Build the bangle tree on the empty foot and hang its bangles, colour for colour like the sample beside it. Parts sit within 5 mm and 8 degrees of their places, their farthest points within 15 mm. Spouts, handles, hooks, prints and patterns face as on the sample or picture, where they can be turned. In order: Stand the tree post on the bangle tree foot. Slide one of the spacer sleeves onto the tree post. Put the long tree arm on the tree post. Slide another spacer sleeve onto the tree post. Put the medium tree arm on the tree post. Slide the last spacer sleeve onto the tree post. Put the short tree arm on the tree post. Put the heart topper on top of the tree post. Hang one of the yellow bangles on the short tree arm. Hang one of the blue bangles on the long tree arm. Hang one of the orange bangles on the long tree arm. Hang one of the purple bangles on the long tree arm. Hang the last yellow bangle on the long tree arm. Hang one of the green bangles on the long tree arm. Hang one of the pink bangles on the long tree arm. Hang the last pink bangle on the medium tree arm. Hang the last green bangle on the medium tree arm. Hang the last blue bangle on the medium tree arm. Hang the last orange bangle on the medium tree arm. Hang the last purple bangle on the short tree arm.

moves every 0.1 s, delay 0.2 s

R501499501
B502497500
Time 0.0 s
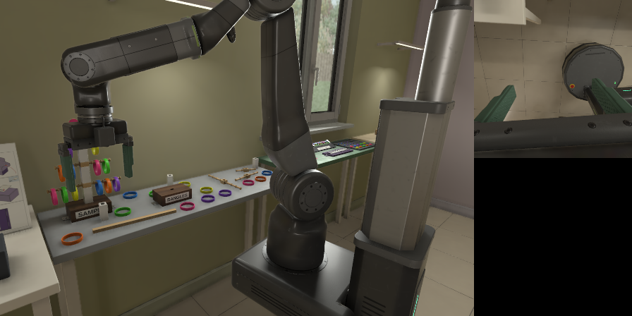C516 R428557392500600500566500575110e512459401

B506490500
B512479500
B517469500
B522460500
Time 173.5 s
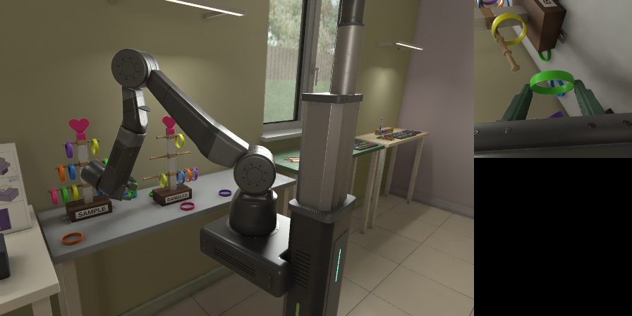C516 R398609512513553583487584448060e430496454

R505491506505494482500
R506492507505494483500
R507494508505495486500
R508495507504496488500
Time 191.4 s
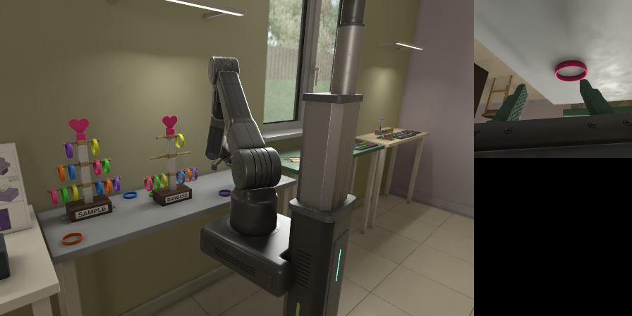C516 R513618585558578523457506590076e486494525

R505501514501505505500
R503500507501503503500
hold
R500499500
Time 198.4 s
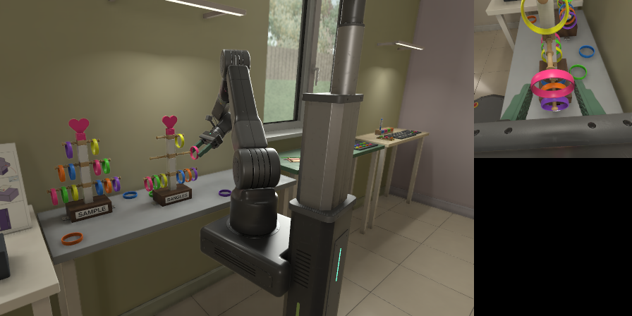C516 R453584560436555446436500577060e496488522

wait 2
R494500493
R487500486
R478501479
R474501476499499500500
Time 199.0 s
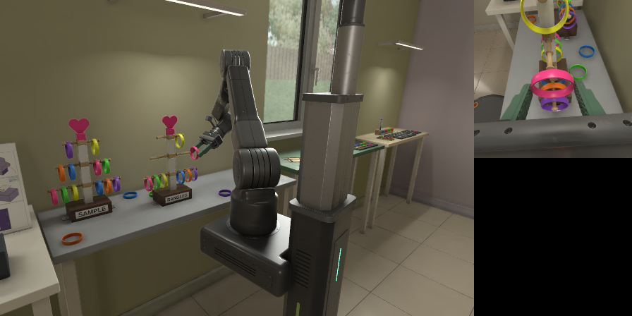C516 R452585559436555446436500577060e496488522

R475502477
R480504482
R488506488
R495506494
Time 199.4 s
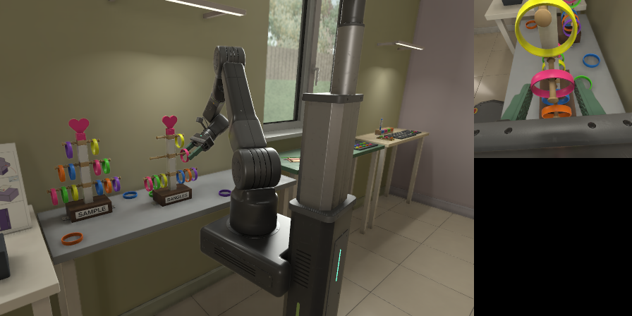C516 R442586550436554445435501576060e491485518

R499504497
hold
hold
R500499499
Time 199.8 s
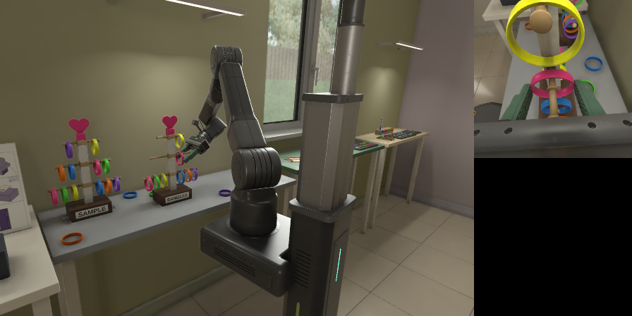C516 R439588547436554445435500576060e489486517

hold
hold
hold
R499499499
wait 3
R501499499500500500512
hold
R500499498
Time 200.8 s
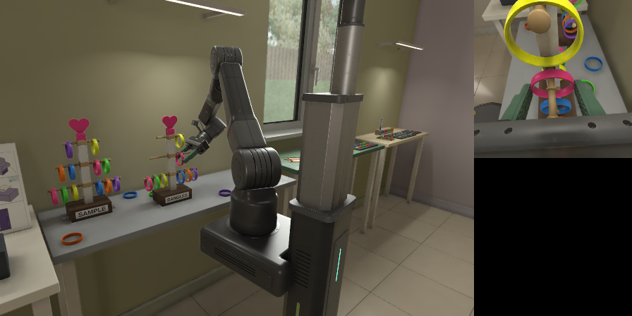C516 R439588547436554445435501576060e488486517

hold
hold
R500499499
R503497502
